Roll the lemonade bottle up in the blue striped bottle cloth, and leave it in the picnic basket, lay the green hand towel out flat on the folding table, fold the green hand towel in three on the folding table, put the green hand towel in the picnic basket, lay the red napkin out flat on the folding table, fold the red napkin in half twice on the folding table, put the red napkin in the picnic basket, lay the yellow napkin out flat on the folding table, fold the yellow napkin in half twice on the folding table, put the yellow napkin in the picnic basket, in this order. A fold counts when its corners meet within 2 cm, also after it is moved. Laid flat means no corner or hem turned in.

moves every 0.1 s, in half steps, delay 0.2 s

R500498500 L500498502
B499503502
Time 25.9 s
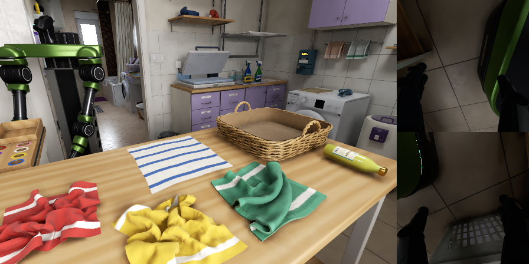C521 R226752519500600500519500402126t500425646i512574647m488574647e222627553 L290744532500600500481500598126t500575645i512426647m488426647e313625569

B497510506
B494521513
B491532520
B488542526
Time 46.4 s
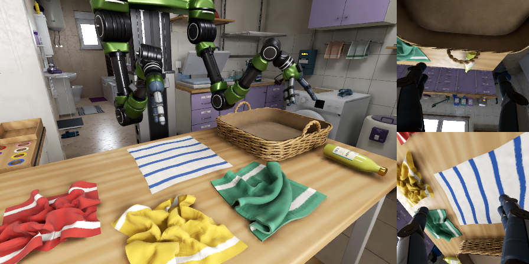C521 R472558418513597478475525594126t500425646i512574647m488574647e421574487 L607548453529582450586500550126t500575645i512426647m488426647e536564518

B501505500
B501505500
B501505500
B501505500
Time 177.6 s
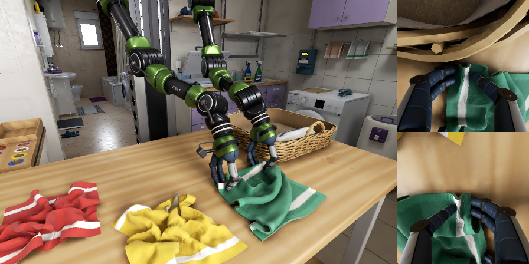C521 R523597382502600497454503589024t500480645i512521647m488522647e454515456 L558597409502600497564497423025t500521645i512479646m488480646e521521505

R501504496t500504500i500495500m500495500 L505504495t500497501i500504500m500504500
R501506494i500495500m500495500 L506504497t500498501i500504500m500504500
R501504496t500504501i500495500m500495500 L506506497t500497501i500504500m500504500
R501504494i500495500m500495500 L505506495t500497501i500504500m500504500
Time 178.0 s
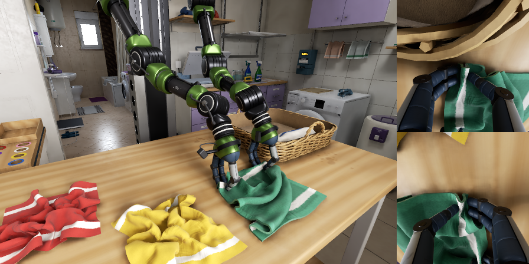C521 R524597381502600497454504589014t500485645i512515647m488517647e455513455 L559597408502600497564496423015t500516645i512484646m488484646e521520504

R501506496t500503501i500495500m500495500 Lt500497501i500504500m500505500
R500506498t500504501i500495500m500494500 Lt500497501i500504500
Rt500504500i500494499m500494499 Lt500497501i500504500m500505500
Rt500505500i500493499m500493499 L500506502t500496500i500505500m500505500
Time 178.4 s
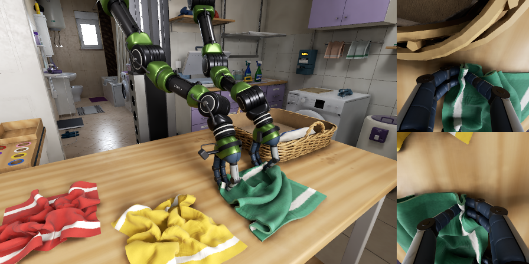C521 R524597379502600497454504589005t500490645i512511647m488514647e457511453 L560597407502600497564496423006t500511645i512488646m488489647e522519502

R496504503t500500499i500493499m500492499 Lt500501500i500505500m500505500
Rt500499500i500492499m500497499 Lt500501500i500506500m500506500
Rt500512495i500489495m500488495 L499506504i500507499m500507499
Rt500524488i500482490m500481490 Li500507499m500508499
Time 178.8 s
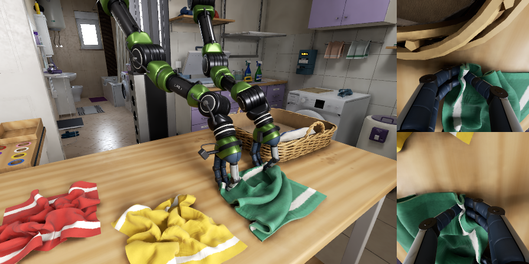C521 R524597379502600497454503589004t500490646i512509648m488512648e457511453 L560597407502600497564496423003t500511645i512490647m488491648e522519502

Rt500532480i500476485m500474486 Li500508499
R498504502t500530481i500476486m500476487 L500506502t500494498i500506497m500507497
Lt500482492i500515493m500515492
Lt500472484i500522487m500523486
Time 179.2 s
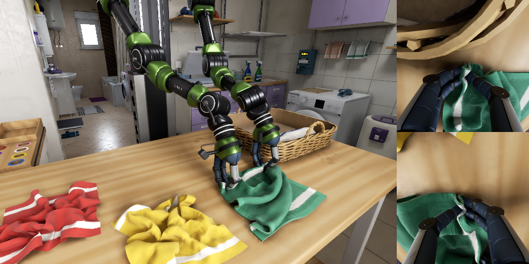C521 R524597379502600497454503589000t500492645i512507647m488510647e457511453 L560597407502600497564497423002t500513646i512494648m488495648e522519502

Lt500470482i500525486m500525485
hold
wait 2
R494492503 L497492505
R490480504 L497480505500502500500
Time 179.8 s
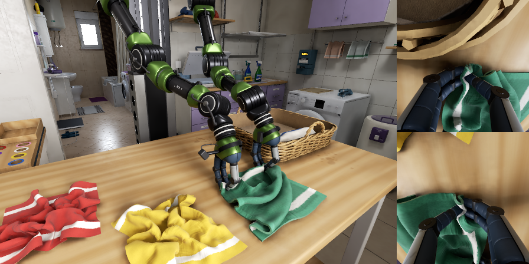C521 R524597379502600497454503589000t500492645i512507647m488510647e457511453 L560597407502600497564496423000t500511645i512495647m488496647e522519502

R486468502 L496468503
R486456502498502500500 L496458501
R486450500 L496450499500502500500
R486448500 L496448501500504500500
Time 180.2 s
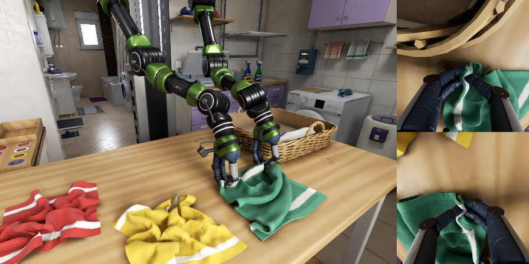C521 R523594379502600497454503589000t500492645i512507647m488510647e455513454 L560594407502600497564497423000t500511645i512495647m488496647e522520503

R486444498 L498444498
R485442496 L500442498
R485436494498500500500 L499436496500502498500
R485432492498500498500 L499432494498502498500
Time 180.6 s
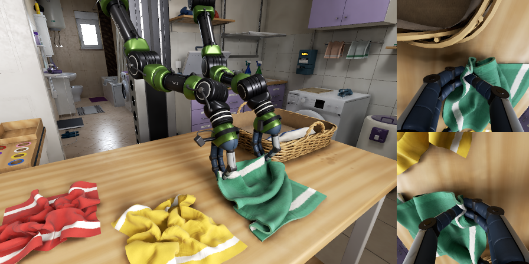C521 R521586379502600497455504589000t500492645i512507647m488510647e452516457 L559586407502600497562496422000t500511645i512495647m488496647e521521504

R483428493 L499426492498504498500
R480422491498502498500 L502422489498504498500
R480416491498502498500 L504416487498502498500
R480414491496502499500 L504414485498502498500
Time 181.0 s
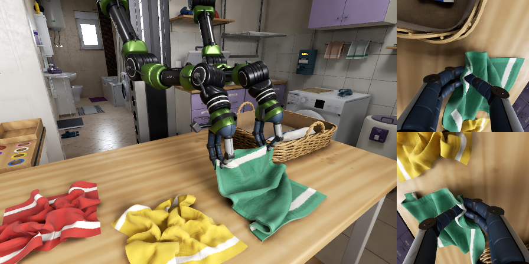C521 R519576378502600496455505589000t500492645i512507647m488510647e449518458 L559576405503600496561495421000t500511645i512495647m488496647e521521505

R480410491 L502412486498502498500
R480410491 L502408488498502498500i500523487
R483408493498500498500 L502406489495502497500
R485408494498502498500 L501406494
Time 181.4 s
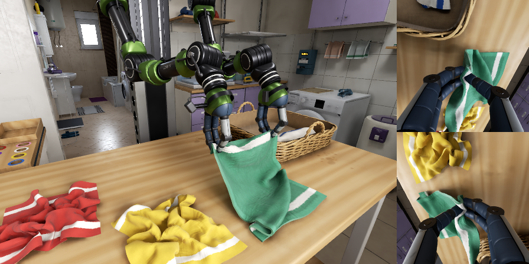C521 R516562376503600494456507589000t500492645i512507647m488510647e448519458 L560563403503600495560494420000t500511645i512495647m488496647e522520502

R489406498495502497500 L497408496495502497500
R492406499495502497500 L496406499495502497500
R492406499495502497500 L496406501495502497500
R492406501495502497500 L496406503495500497500
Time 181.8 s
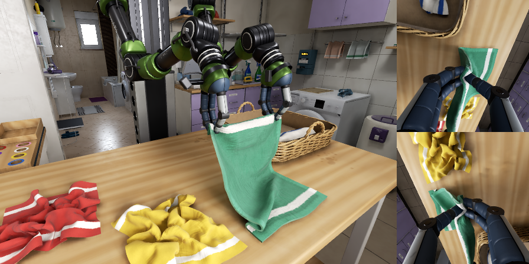C521 R514548374504600492457509590000t500492645i512507647m488510647e448518457 L560548401505600492559491420000t500511645i512495647m488497647e522518500

R492406501493502497500 L496406503495500497500
R492404503 L496404503495500497500
R492402503493502497500 L494404503495500497500
R493400505 L495402505495500497500
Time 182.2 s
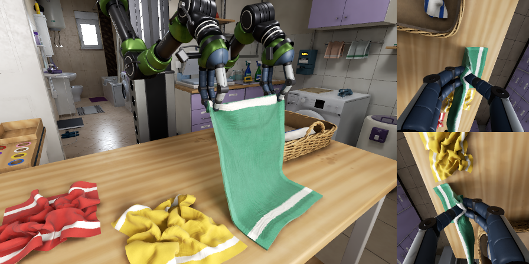C521 R513533374506599489458513590000t500492645i512507647m488509646e449517455 L560533401507599490559488420000t500511645i512495647m488497647e523516497

R491402506495502497500 L495400505493500497500
R491400506495502497500 L495400507493500497500
R491398506493502497500 L493398507493500497500
R493396507493502497500 L493398509
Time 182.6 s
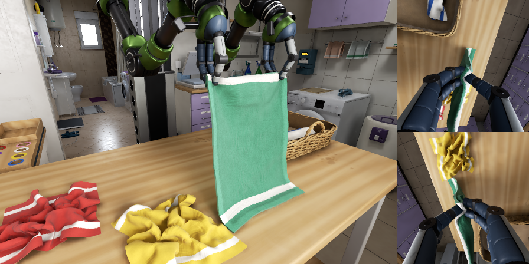C521 R512518374508599486459516590000t500492645i512507647m488509646e452514452 L559518401508599487559484421000t500511645i512495646m488497647e523513493

R493396509493502497500 L492396512495500497500
R495400509495502497500 L492400512495500497500
R495426507 L493426509
L497458507
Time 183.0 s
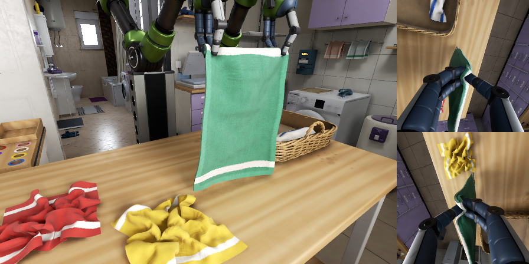C521 R511502375509598483460520590000t500492645i512507647m488509646e455509449 L558502402510598484558481421000t500511645i512496646m488497647e524508489

L499482504
hold
hold
hold
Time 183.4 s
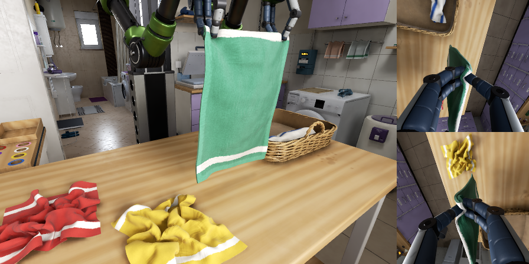C521 R511495376510598482460521590000t500492645i512507647m488509646e458506446 L558495403511598483558480421000t500511645i512496646m488497647e525505486

hold
R499498504
hold
hold
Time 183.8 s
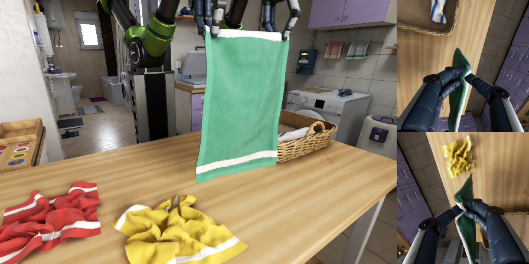C521 R511495375510598482460520590000t500492645i512507647m488509646e458506446 L558495403511598483558480421000t500511645i512496646m488497647e525505485

hold
hold
hold
hold
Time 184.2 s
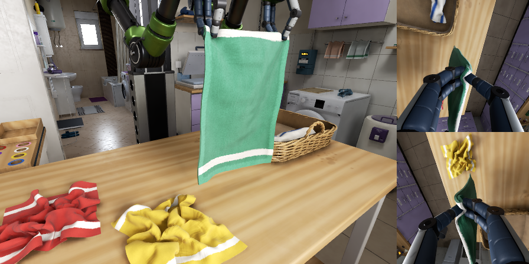C521 R511495376510598482461520590000t500492645i512507647m488509646e458506446 L558495403511598483558480421000t500511645i512496646m488497647e525505486

hold
hold
hold
hold
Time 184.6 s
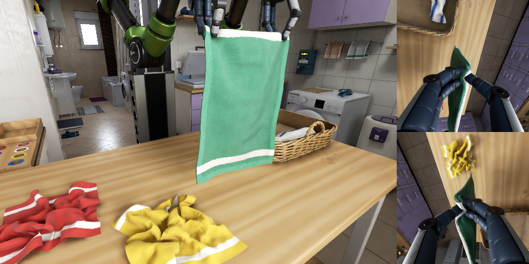C521 R511495376510598482460520590000t500492645i512507647m488509646e458506446 L558495403511598483558480421000t500511645i512496646m488497647e525505486

hold
hold
hold
hold
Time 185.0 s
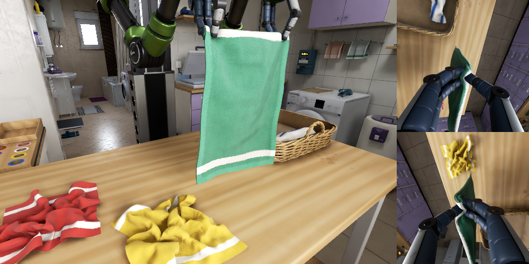C521 R511495376510598482460520590000t500492645i512507647m488509646e458506446 L558495403511598483558480421000t500511645i512496646m488497647e525505486

hold
hold
hold
hold
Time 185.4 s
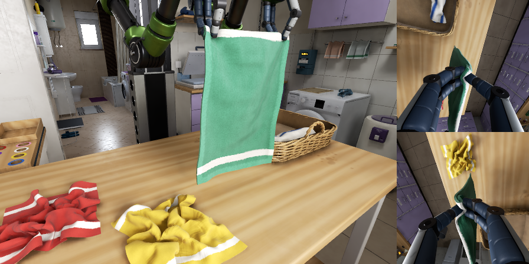C521 R511495376510598482460520590000t500492645i512507647m488509646e458506446 L558495403511598483558480421000t500511645i512496646m488497647e525505486

hold
hold
hold
R512504486 L511504490
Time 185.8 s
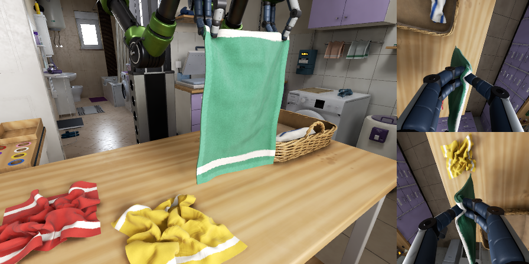C521 R511495376510598482460520590000t500492645i512507647m488509646e458506446 L558495403511598483558480421000t500511645i512496646m488497647e525505486

R526512471498498500500 L521512478
R534518460500496500500 L528518471500498500500
R532522462500496498500 L528522473
R527522469500496498500 L521524480500498498500
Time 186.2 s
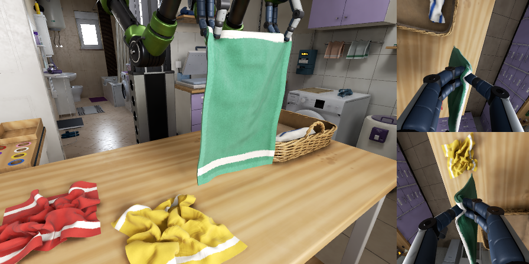C521 R513496373510598482460520589000t500492645i512507647m488509646e458505445 L560496401511598483558480421000t500511645i512496646m488497647e525504485

R519524479 L514524488
R509526490498496498500 L506526497500498498500
R500528500 L499528506
R493530509500496498500 L490532516
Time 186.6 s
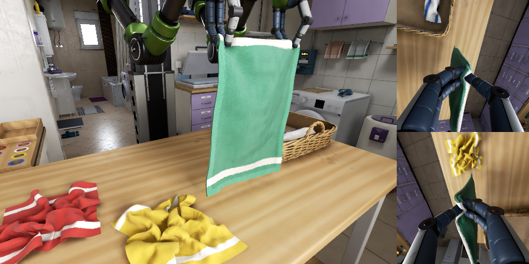C521 R518500368511598483458520589000t500492645i512507647m488509646e459503444 L563500397511598483559480422000t500511645i512496646m488497647e527503485

R488534516 L482532525500498498500
R483536521 L475536535
R480538528500498500500 L470538539500498498500
R477540530500498500500 L468540542500498500500
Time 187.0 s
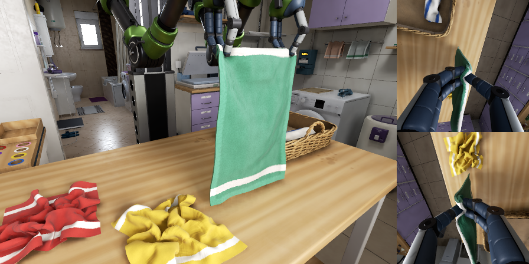C521 R517505369512598483457521588000t500492645i512507647m488509646e457506445 L562505399512598483560479422000t500511645i512496646m488497647e526506487

R475542535 L469542544
R472544539502498502500 L469544546502500502500
R470548541 L467548546
R467550546502498502500 L465550548
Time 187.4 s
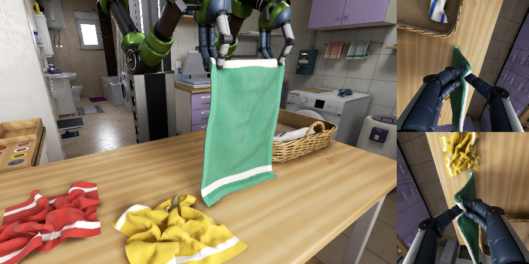C521 R513512373512598483456521587000t500492645i512507647m488509646e453511450 L557512405513598483560479423000t500511645i512496646m488497647e522513494

R464552551502498502500 L463552549502500502500
R460552553 L464552551504500501500
R460554555502498502500 L464554553504502501500
R460554553 L462554553
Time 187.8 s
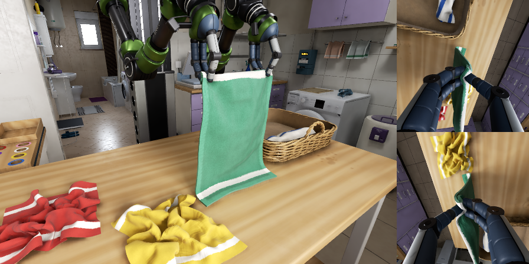C521 R508520380511598484455519587000t500492645i512507647m488509646e448518456 L552520413512598484560480423000t500511645i512496646m488497647e519519501

R460556553503498504500 L462556553502502502500
R460556553 L462554551
R462556553503500504500 L462556551503500504500
R462556551505500503500 L462556551505500503500
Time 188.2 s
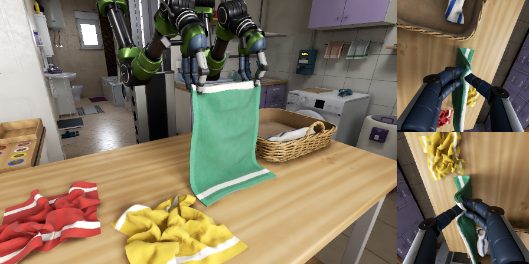C521 R502528388510598485454518587000t500492645i512507647m488509646e441525464 L546529420511598486560482422000t500511645i512496646m488497647e515525511

R462556551 L462556551
R462556551 L462556553504502501500
R464554551502498502500 L464554551502502502500
R472538537502498502500 L472538539
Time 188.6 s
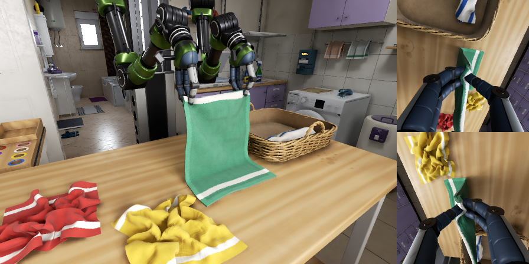C521 R496538396509599487454515587000t500492645i512507647m488509646e434529472 L540538428510599488560484421000t500511645i512496646m488497647e512530520

L484522523
R493508509
hold
hold
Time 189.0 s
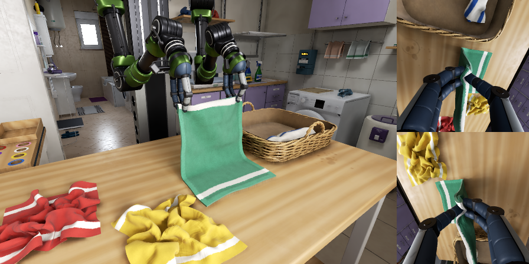C521 R492543402508599488453514587000t500492645i512507647m488509646e428532479 L536544434509599488559485421000t500511645i512495646m488497647e509533529

hold
hold
hold
hold
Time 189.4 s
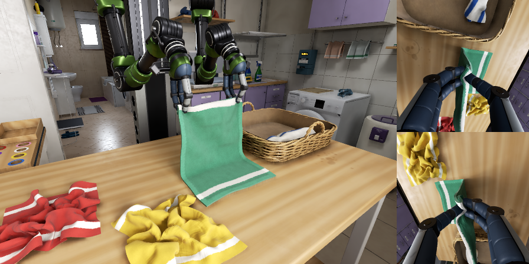C521 R492544401508599489453514587000t500492645i512507647m488509646e427532479 L536544434509599489559486421000t500511645i512495646m488497647e509533529

R498498502
R493506509 L493506507
R484524523 L484524523502500502500
R472540539502500502500 L472540539
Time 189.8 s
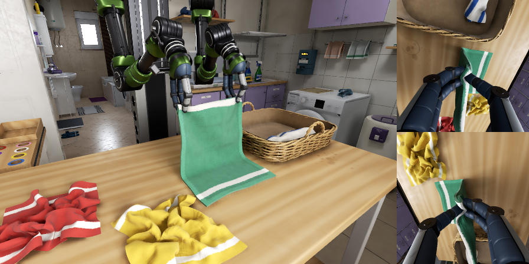C521 R492544402508599488453514587000t500492645i512507647m488509646e427532479 L536544434509599489559486421000t500511645i512495646m488497647e509533529

R463550549 L463550549502502502500
R460554553503500504500 L460554553502502502500
R460556553 L460556553
R462556551503498504500 L462558553505500503500
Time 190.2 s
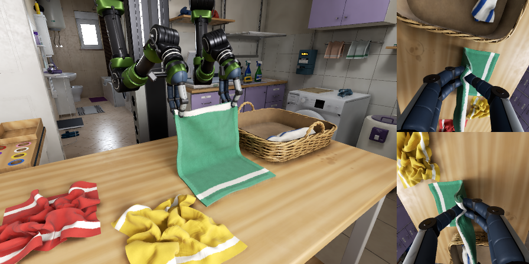C521 R488550407507599489453513587000t500492644i512507647m488509646e423534484 L532550439508599490559487420000t500511645i512495646m488497647e508534535

R461556549 L462558551
R461556549504498501500 L464556551
R462556551 L462554551502500502500
R460556553502500502500 L462554553502500502500
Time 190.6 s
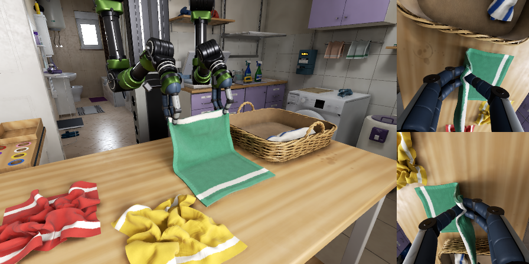C521 R482559415506599491452511587000t500492644i512507647m488509646e415535492 L526559447507599492559489420000t500511645i512495646m488497647e506535546

R460554555502500502500 L460554553
R460554555503498504500 L460556553503502504500
R460554553 L462554553
R462554551502498502500 L462554553503500504500
